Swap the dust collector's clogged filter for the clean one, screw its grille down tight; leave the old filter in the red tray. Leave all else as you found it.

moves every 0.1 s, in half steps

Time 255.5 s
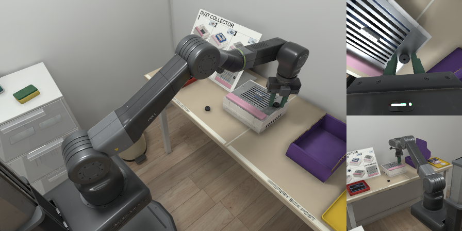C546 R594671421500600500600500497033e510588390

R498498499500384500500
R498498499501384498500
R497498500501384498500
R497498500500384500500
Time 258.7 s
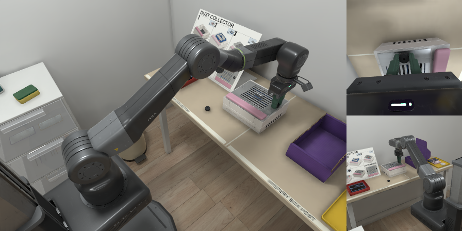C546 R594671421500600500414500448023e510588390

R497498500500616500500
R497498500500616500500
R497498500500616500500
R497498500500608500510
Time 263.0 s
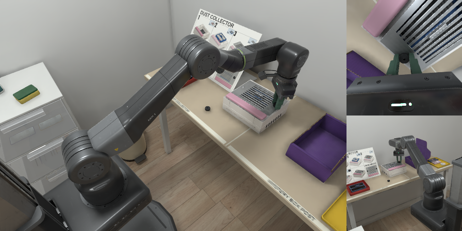C546 R594671421500600500502500600023e510588390

R497498500500592500500
R497498500500612500500
R497498500500614500500
R497498500500616500500
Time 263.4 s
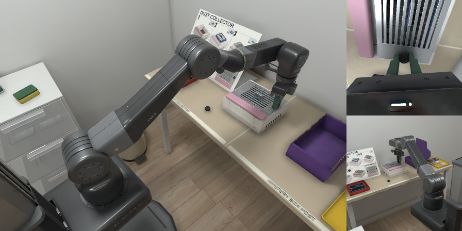C546 R594671421500600500570500571023e510588390

R497498500500616500500
R497498500500616500500
R497498500500616500500
R497498500500616500500
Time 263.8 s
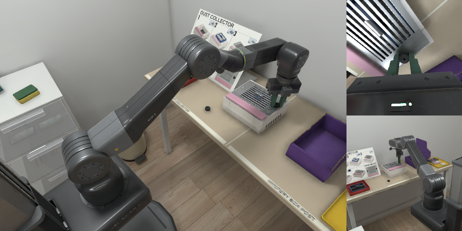C546 R595671421500600500600500491023e510588390

R497498500500616500500
R497498500500616500500
R497498500500616500500
R497498500500616500500
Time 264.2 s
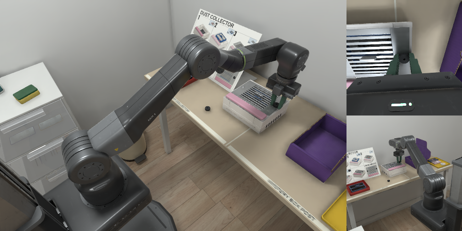C546 R595671421500600500558500418023e510588390

R497498500500616500500
R497498500500616500500
R497498500500616500500
R497498500500616500500
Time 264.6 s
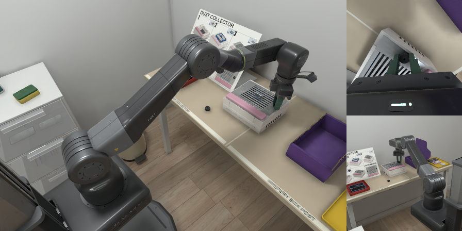C546 R595671421500600500474500403023e510588390

R497498500500616500500
R497498500500616500500
R497498500500616500500
R497498500500616500500
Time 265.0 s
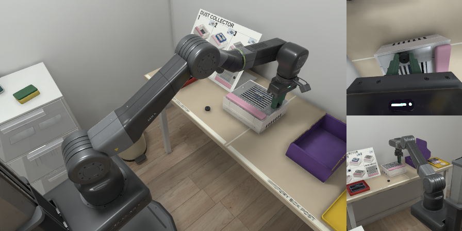C546 R595671421500600500410500457023e510588390

R497498500500616500500
R497498500500616500500
R497498500500608500510
R497498500500568500500
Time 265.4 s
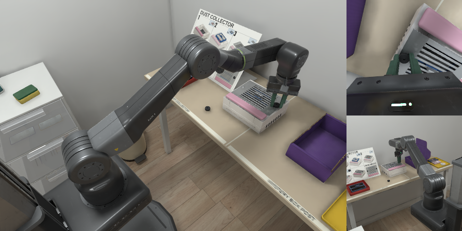C546 R595671421500600500408500540023e510588390

R497498500500524500500
hold
hold
R498498499500500500500
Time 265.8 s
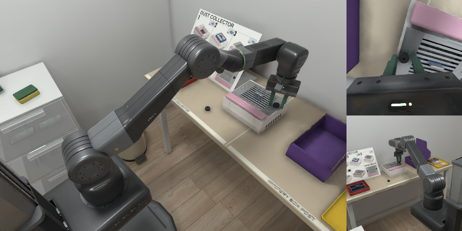C546 R594671421500600500413500549033e510588390

R498498499500492500500
R498498499500452500500
R497498500500408500500
R497498500500388500500
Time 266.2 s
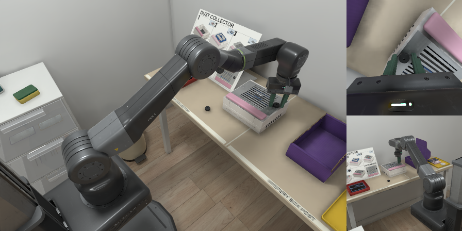C546 R594671421500600500400500506033e510588390

R497498500500384500500
R498496499500384500500
R498498499500384500500
R498498499500384500500
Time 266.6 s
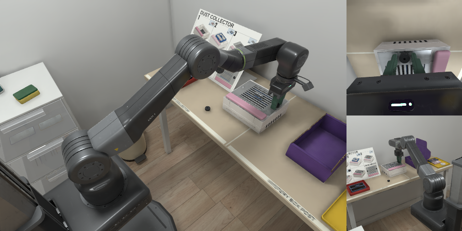C546 R595671421500600500432500427033e510588390

R496498499500384500500
R496498499500384500500
R497498500500384500500
R498498499500384500500
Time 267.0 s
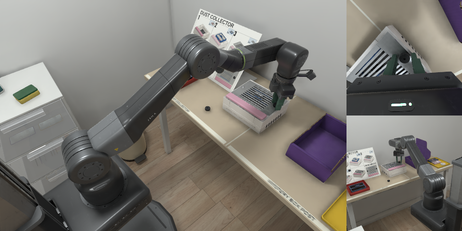C546 R594671421500600500512500401033e510588390

R498498499500384500500
R498498499500384500500
R497498500500384500500
R497498500500384500500
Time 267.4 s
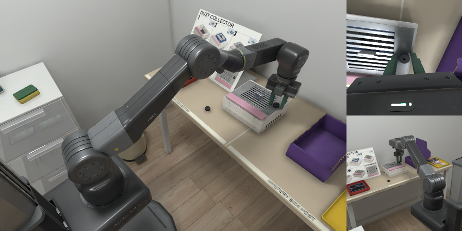C546 R594671421500600500584500445033e510588390

R497498500500384500500
R498498499498384499500
R498498499498384499500
R497498500500384500500
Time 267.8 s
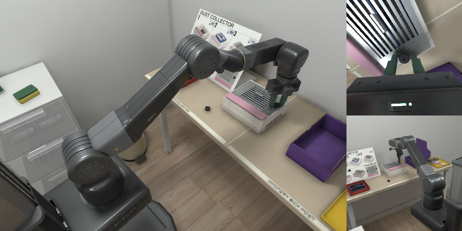C546 R595671421500600500596500529033e510588390

R497498500500384500500
R498498499500384500500
R498498499500384500500
R498498499500386500500
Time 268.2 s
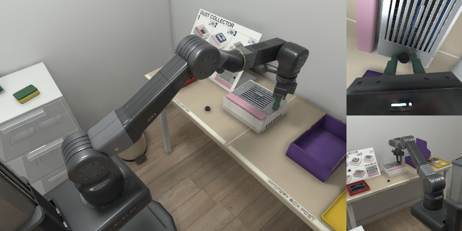C546 R595671421500600500539500592033e510588390

R497498500500394500477
R497498500500432500500
hold
hold
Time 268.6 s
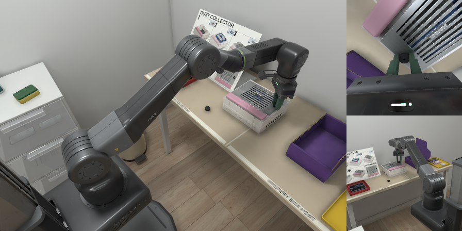C546 R595671421500600499500501600023e510588391

R497498500501500498500
hold
hold
hold
R497498500502548501500
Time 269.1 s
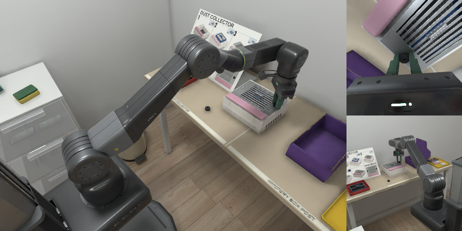C546 R595671421500600500499500600023e510588390

R497498500502598501500
R497498500500614500500
R497498500500616500500
R497498500501616498500
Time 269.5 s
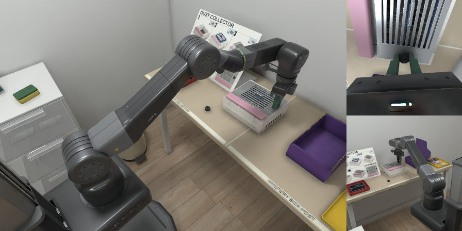C546 R595671421500600500571500571023e510588390

R497498500501616498500
R497498500500616500500
R497498500500616500500
R497498500500616500500
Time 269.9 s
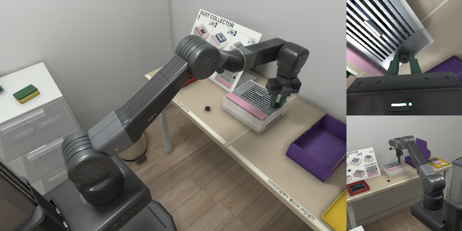C546 R595671421500600500600500492023e510588390

R497498500500616500500
R497498500500616500500
R497498500498616499500
R497498500498616499500
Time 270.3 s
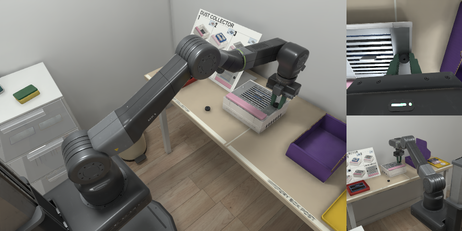C546 R595671421500600500558500418023e510588390

R497498500500616500500
R497498500500616500500
R497498500500616500500
R497498500500616500500
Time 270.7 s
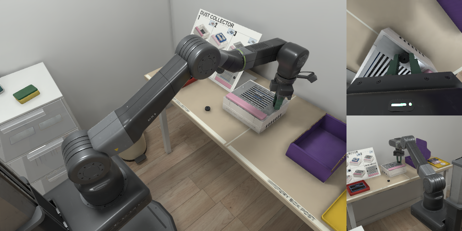C546 R595671421500600500475500403023e510588390

R497498500500616500500
R497498500500618500500
R497498500500618500500
R497498500500618500500
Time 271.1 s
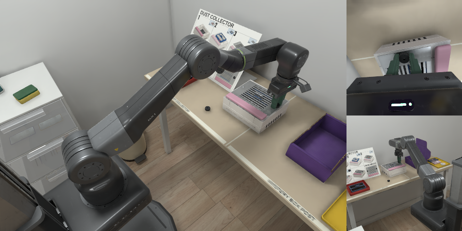C546 R594671421500600500410500456023e510588390

R498498499500620500500
R498498499500622500500
R497498498500612500500
R496498499500570500500
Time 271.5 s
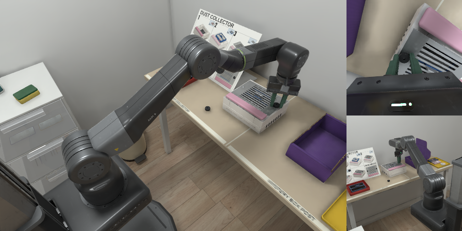C546 R595671421500600500408500539025e510588390

R496498499500528500500
R497498500
hold
R497498500500500500519
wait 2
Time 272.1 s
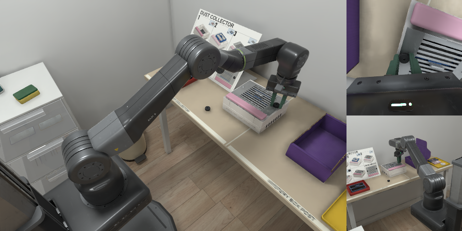C546 R595671421500600500413500549023e510588390

hold
hold
hold
hold
hold
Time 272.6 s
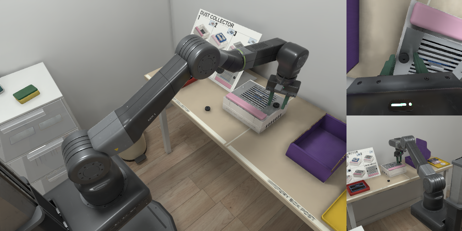C546 R594671421500600500413500549042e510588390

R498480499
R496462499
R479454505500492500500
R460460511500480500500
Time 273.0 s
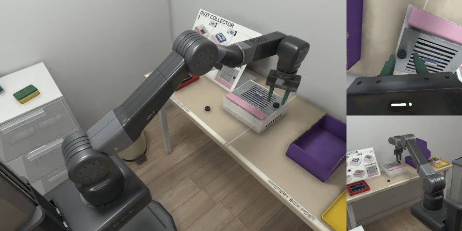C546 R592664422500600500411500545042e508584390

R438466517498454499500
R423472521498426499500
R418478522500408500500
R420484521500398500503
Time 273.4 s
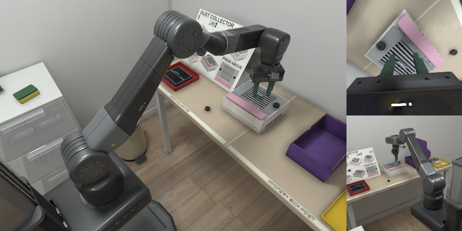C546 R576659426500600500401500490042e497570390

R422490520499394502500
R422492520499394502500
R422496520502396501500
R423502521502396501500
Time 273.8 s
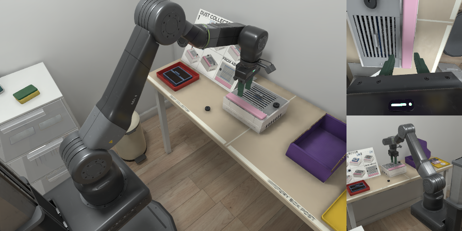C546 R559658431500600500438501422045e487560390

R424512519500394500500
R426524520499394502500
R429532520499394502500
R433540518500394500500
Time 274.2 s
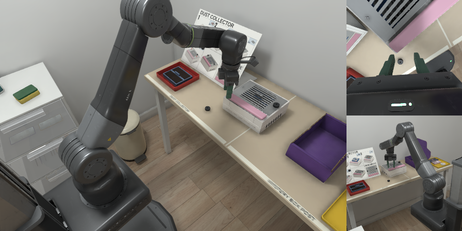C546 R544664435500600500513500401045e479556392

R434546516500394500500
R437550516500400500500
R441552514500420500500
R446550513500444500500
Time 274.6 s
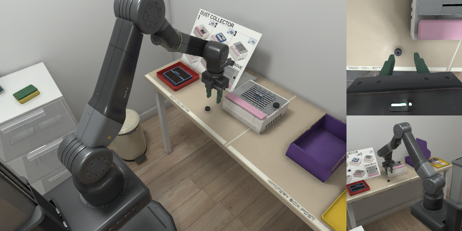C546 R531675439500600500572500430045e474556397

R459538510500468500500
R474524506500488500500
R486510502
R496502499502500501500
